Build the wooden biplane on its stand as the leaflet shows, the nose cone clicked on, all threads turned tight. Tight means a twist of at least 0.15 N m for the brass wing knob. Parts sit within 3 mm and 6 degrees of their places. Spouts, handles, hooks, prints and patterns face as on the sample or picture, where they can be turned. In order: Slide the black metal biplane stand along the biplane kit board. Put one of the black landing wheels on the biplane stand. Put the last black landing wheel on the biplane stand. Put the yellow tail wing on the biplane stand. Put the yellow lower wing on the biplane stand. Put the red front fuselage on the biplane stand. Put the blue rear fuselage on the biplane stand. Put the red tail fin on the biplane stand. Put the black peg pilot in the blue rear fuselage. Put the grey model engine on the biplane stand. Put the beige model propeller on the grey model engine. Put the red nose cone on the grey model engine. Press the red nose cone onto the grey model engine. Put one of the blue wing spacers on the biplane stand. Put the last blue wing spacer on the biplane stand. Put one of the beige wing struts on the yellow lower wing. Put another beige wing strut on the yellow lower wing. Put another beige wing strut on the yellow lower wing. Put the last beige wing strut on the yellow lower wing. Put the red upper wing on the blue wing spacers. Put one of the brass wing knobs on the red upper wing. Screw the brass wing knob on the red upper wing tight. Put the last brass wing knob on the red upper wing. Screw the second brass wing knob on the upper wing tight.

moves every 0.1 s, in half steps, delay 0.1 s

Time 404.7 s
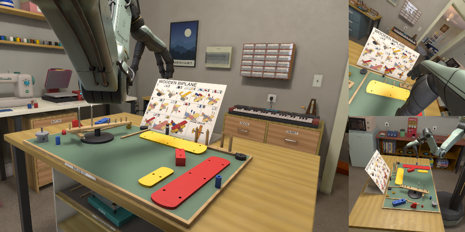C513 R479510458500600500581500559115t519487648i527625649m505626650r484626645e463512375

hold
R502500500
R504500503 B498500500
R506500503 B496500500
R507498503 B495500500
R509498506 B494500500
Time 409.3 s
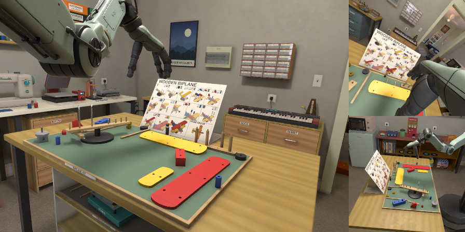C513 R477510459500600500580500560115t519487648i527625649m505626650r484626645e449498364

R522500494500504500500 B500500510
R526500493500504500500 B500500510
R528500493500504500500 B500500511
R528498493500504500500 B500500512
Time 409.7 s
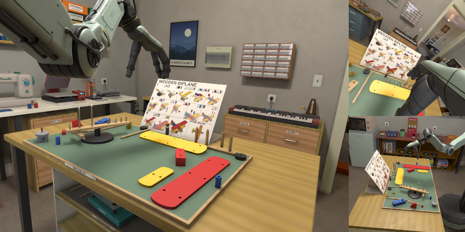C513 R476510459500600500580500560115t519487648i527625649m505626650r484626645e449498364

R530498491500504500500 B500500512
R532500492500504500500 B500500513
R532500492500504500500 B500500514
R534500492500504500500 B500500515
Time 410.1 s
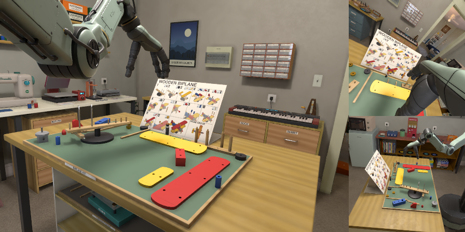C513 R475510459500600500579500561115t519487648i527625649m505626650r484626645e448498365

R536500491500506500500 B500500515
R539500489500506500500 B500500515
R541500489500506498500 B500500516
R541500489500506498500 B500500516
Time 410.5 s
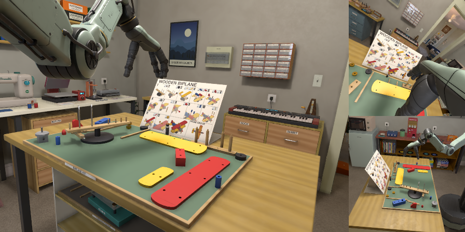C513 R474510459500600500579500561115t519487648i527625649m505626650r484626645e447499365

R543500490500506500500 B500500517
R545500490500506500500 B500500518
R545500488500506500500 B500500518
R547500488500508500500 B500500518
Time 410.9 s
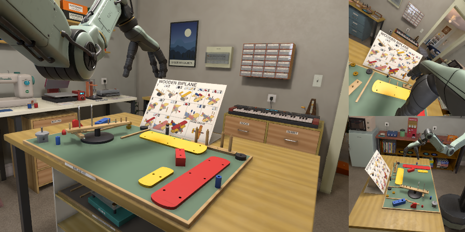C513 R473510460500600500579500562115t519487648i527625649m505626650r484626645e446500365

R549500489500508500500 B500500519
R549498487500506500500 B500500520
R549498487500506500500 B500500520
R553500488500508500500 B500500520
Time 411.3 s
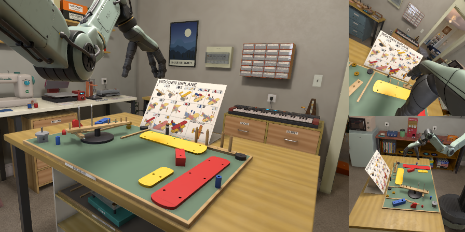C513 R471510460500600501578500562115t519487648i527625649m505626650r484626645e445500366

R554500486498508500500 B500500521
R556500486498508500500 B500500521
R555498488500508498500 B500500522
R558500486500508498500 B500500522
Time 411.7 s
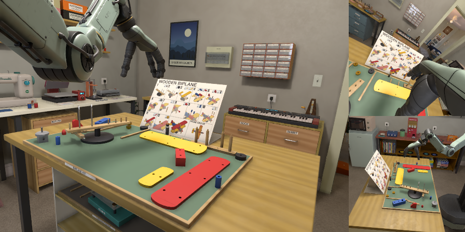C513 R471510460500600500578500562115t519487648i527625649m505626650r484626645e444500366

R556500486500508500500 B500500522
R560500485500510500500 B500500522
R562500485500510500500 B500500523
R560500485500508500500 B500500523
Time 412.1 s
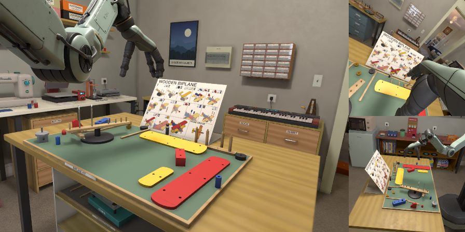C513 R470510460500600500578500562115t519487648i527625649m505626650r484626645e443501367

R560500485500508500500 B500500523
R562500485500510500500 B500500524
R564500486500510500500 B500500524
R562500485500508498500 B500500524
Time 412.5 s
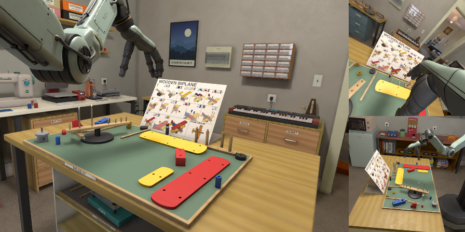C513 R469510460499600500578500563115t519487648i527625649m505626650r484626645e443501367

R564500486500508498500 B500500524
R566500486500510500500 B500500525
R566500486500510500500 B500500525
R566500484500510500500 B500500524
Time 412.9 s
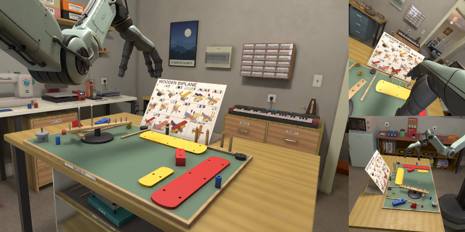C513 R468510461500600500577500563115t519487648i527625649m505626650r484626645e441502368

R566500484500510500500 B500500524
R566498484500510500500 B500500525
R566498486500510498500 B500500525
R566500486498510498500 B500500525
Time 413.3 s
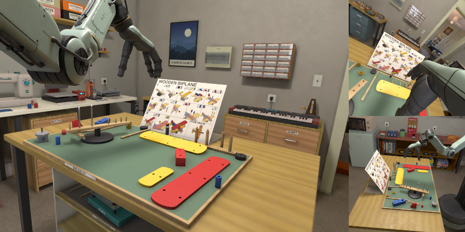C513 R468510461499600501577500563115t519487648i527625649m505626650r484626645e441502368

R566502484498510500500 B500500525
R568500484500508500500 B500500525
R568500484500508500500 B500500525
R568500484500510500500 B500500525
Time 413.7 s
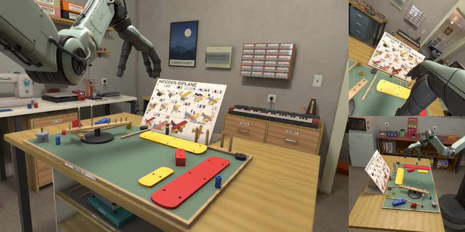C513 R467510461500600500577500564115t519487648i527625649m505626650r484626645e440502368

R566498486500510500500 B500500525
R566498486500510500500 B500500525
R566500486500510498500 B500500524
R568500484500510498500 B500500524
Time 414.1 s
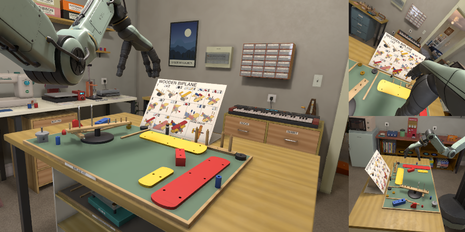C513 R466510461500600500577500564115t519487648i527625649m505626650r484626645e439502368

R568500484500510500500 B500500524
R566500486500510500500 B500500524
R564500486500510500500 B500500524
R564500486500510500500 B500500524
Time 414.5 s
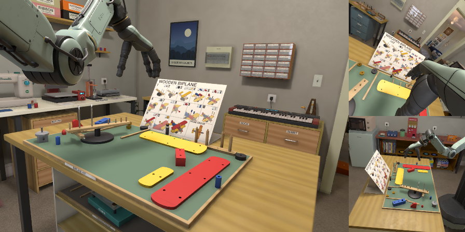C513 R467510461500600500577500564115t519487648i527625649m505626650r484626645e438502368

R564500486500508500500 B500500524
R564500486500508498500 B500500523
R564500486500510498500 B500500523
R564500486500510500500 B500500523
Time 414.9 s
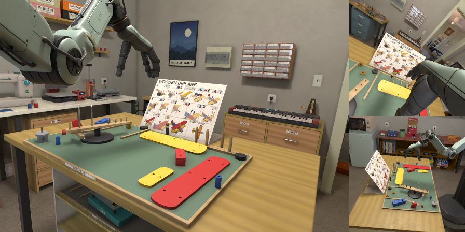C513 R466510461500600500577500564115t519487648i527625649m505626650r484626645e437503368

R563498488500508500500 B500500523
R561498487500508500500 B500500522
R559500487500510500500 B500500521
R561500487500510500500 B500500521
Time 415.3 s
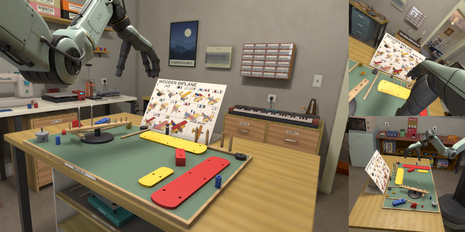C513 R466510461500600500577500564115t519487648i527625649m505626650r484626645e437502368

R559500487500508500500 B500500521
R558500486500508498500 B500500521
R555500488500508498500 B500500520
R553500488500508500500 B500500520
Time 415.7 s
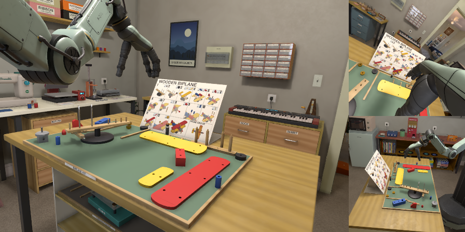C513 R466510461500600501577500564115t519487648i527625649m505626650r484626645e436502368

R555500488500508500500 B500500519
R555500488500508500500 B500500519
R553500490500508500500 B500500518
R551498489500508500500 B500500518
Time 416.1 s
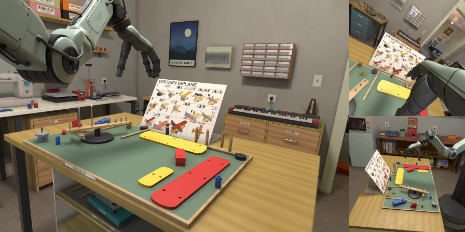C513 R466510461500600500577500564115t519487648i527625649m505626650r484626645e436502368

R549498489500506498500 B500500517
R547500488500506498500 B500500517
R547500490500508500500 B500500516
R547500490500508500500 B500500516
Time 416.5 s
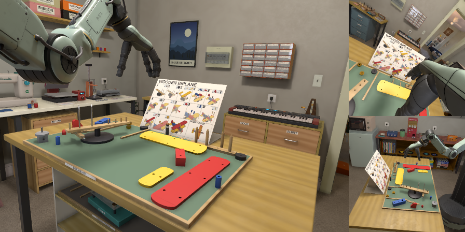C513 R467510461500600501577500564115t519487648i527625649m505626650r484626645e435501368

R545500490498506500500 B500500515
R540500491498506500500 B500500515
R540500491500506500500 B500500514
R540500491500506500500 B500500513
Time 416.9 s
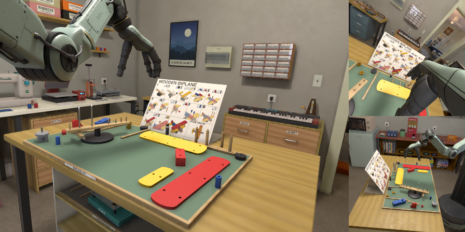C513 R467510461500600500577500563115t519487648i527625649m505626650r484626645e435501368

R538500491500506500500 B500500512
R536498493 B500500512
R534498492500504498500 B500500512
R532498492500506498500 B500500511
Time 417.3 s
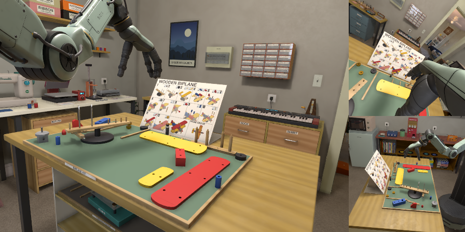C513 R468510461500600500577500564115t519487648i527625649m505626650r484626645e435501368

R530500493500504500500 B500500510
R530500493500504500500 B500500510
R530500493500504500500 B500500509
R525500495500504500500 B500500508
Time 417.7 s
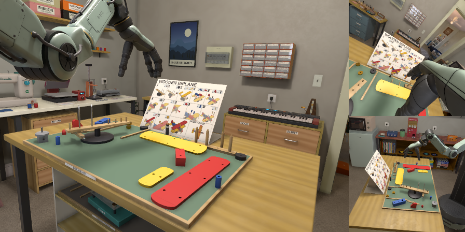C513 R468510460500600500577500563115t519487648i527625649m505626650r484626645e435500367

R523500494500504500500 B500500507
R522500494500504500500 B500500507
R521500496 B500500506
R519500497500502500500 B500500506
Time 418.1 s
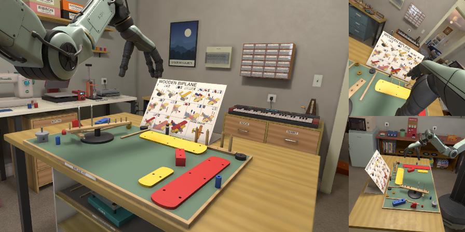C513 R469510460500600500578500563115t519487648i527625649m505626650r484626645e435500367

R515498497 B500500505
R515500497500502500500 B500500504
R515500497500504500500 B500500503
R513500496 B500500502
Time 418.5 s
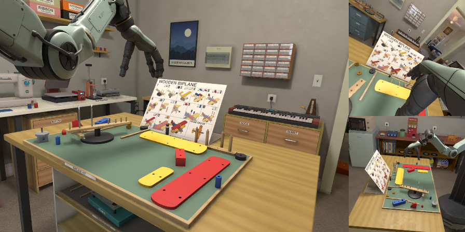C513 R470510460500600500578500563115t519487648i527625649m505626650r484626645e436500367

R509500498 B500500502
R507500497
R504500499
R504500499
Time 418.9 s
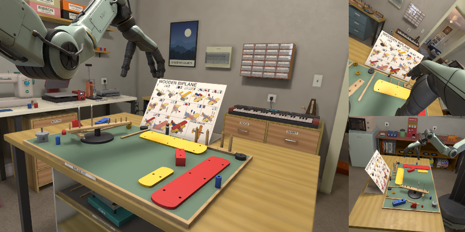C513 R471510460500600500578500562115t519487648i527625649m505626650r484626645e436500367

R504500499500502500500
hold
hold
hold
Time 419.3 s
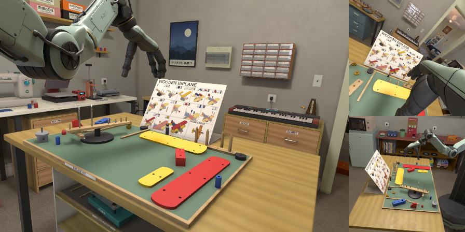C513 R472510460500600500579500562115t519487648i527625649m505626650r484626645e437500367

B503500500
B510500500
B521500500
B532500501
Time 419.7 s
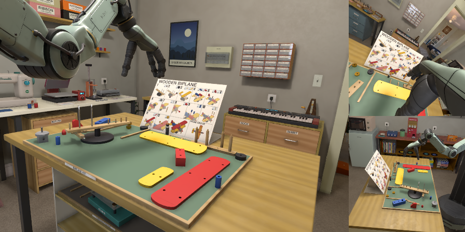C513 R471509462500600500579500562115t519487648i527625649m505626650r484626645e436500369

B541500501
B548500501
B553500501
B556500501
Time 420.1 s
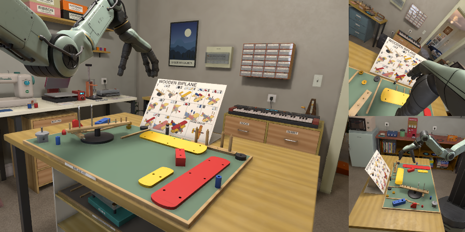C513 R461510483500600500579500562115t519487648i527625649m505626650r484626645e426500390

B556500501
B554500501
B550500501
B543500501
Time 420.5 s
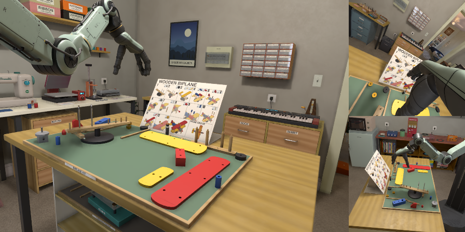C513 R451510506500600500578500562115t519487648i527625649m505626650r484626645e417500412

B535500501
B525500500
B515500500
hold
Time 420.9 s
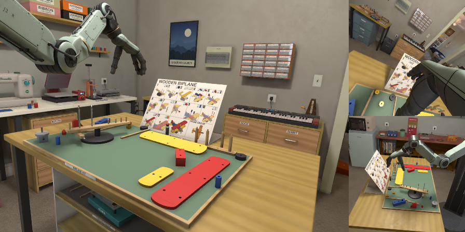C513 R446510516500600499578500562115t519487648i527625649m505626650r484626645e412500422

hold
hold
hold
hold
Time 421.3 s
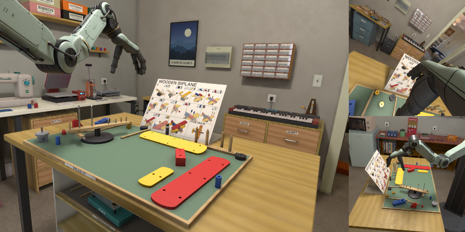C513 R446510516500600500578500562115t519487648i527625649m505626650r484626645e412500423

hold
Ri499500500m500496500
Ri497500500m500472496r500482501
Ri494500500m501440475r500449490
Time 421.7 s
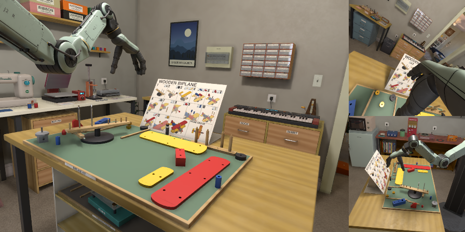C513 R446510516500600500578500562114t519487648i526625649m505615649r484621646e412500423

Ri494500499m502440453r502428457
Rm502464451r503447439
Rm502487471r502479450
hold
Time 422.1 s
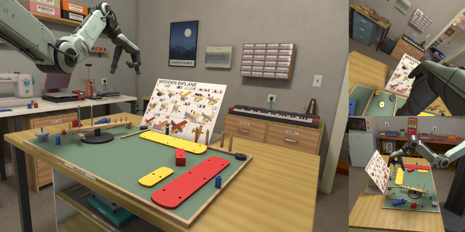C513 R446510516500600500578500562082t519487647i520621650m507555599r486548593e412500423

Rm500498494
R500498500t500501500i499500500r500500498
R498490498500498500500t500504501i499497500
R497480495500496500500t500507501i500494500m500500499
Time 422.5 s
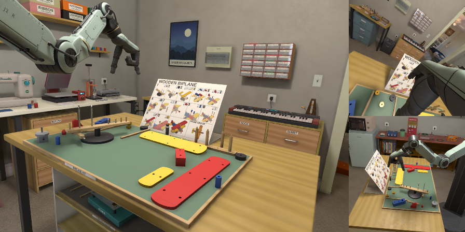C513 R446509516500600500578500563078t520489648i519619650m507553590r486549580e412500423

R493482484500484500500t500509501i500491500
R487492473500470500500t500510500i500491499
R480508464500460500500t500510500i500490500
R477522459500454500500t500511500i500490500
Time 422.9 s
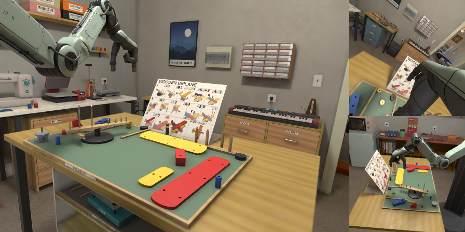C513 R443507511500600500563500577059t520501649i520606650m508553590r486548580e413505420

R478532457500452502500t500511500i500490500
R478538457498452502500t500511500i500490500
R478542457498452502500t500511500i500490500
R475546459500452502500t500510500i500495500
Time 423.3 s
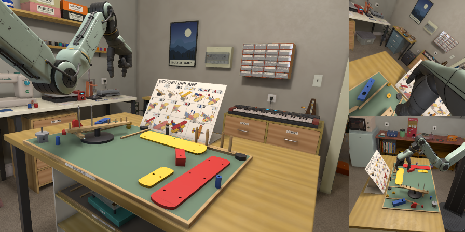C513 R438515501501600500531500595039t520515649i520593650m508553590r486548580e416517411

R477546459500452502500t500503500i500499500
R477548459500454502500t500506499i501491499m500500499r500500499
R479550459500454502500t500499500i500499500
R479552461498454502500t500502500i500499500
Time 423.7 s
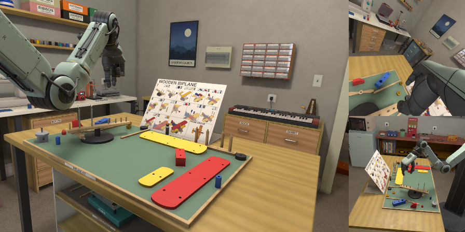C513 R433526492501600501495499600029t520522648i520587650m508552589r486549579e418526402

R479552461498456502500t500506499i500495499
R477556461500456502500t501519497i502481496m500500497r500500497
R479558461500456502500t499500500i499501500m500500501r500500501
R481558462500458502500t499495501
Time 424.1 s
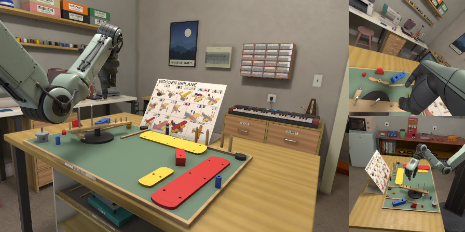C513 R428536485501600500466500594013t520532647i521577648m508552587r486549578e418531396

R480562464498460502500
R482566466498462502500
R486562475500470500500
R491556482500482500500i500501500
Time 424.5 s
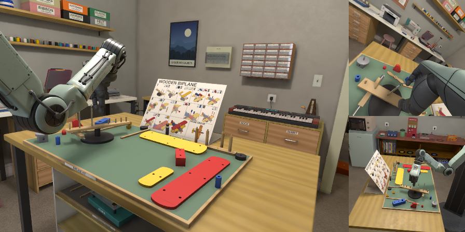C513 R424552477500600500438500578027t519524648i520588650m508552590r486548580e417537387

R494540491500490500500
R497528495
R500516500
R500510500
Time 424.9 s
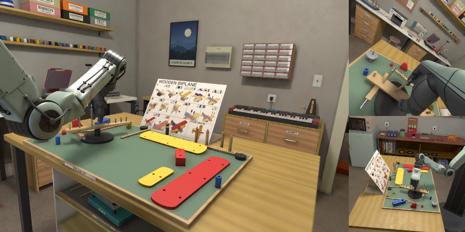C513 R423559475500600500434500575028t519524648i520589650m508552590r486548580e416539385

R500506500
hold
hold
R500514500
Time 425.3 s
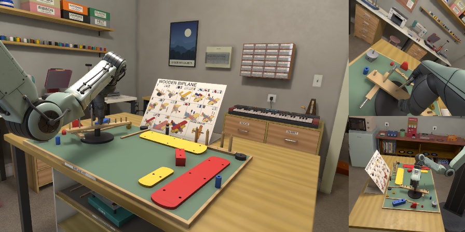C513 R423560475500600500434500575028t519524648i520589650m508552590r486548580e416539384

R500526500
R500530500
R500524500
R500514498500500500500
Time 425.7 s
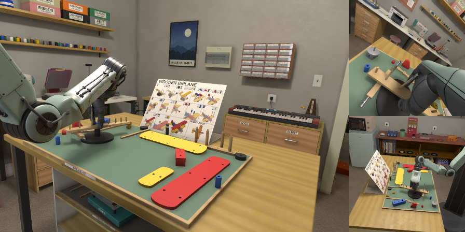C513 R423565475500600500434500575028t519524648i520589650m508552590r486548580e415540383

hold
R500500500
hold
R500500500t501502500i500499500
Rt501505500i500496500
hold
Rt500504500i500496500
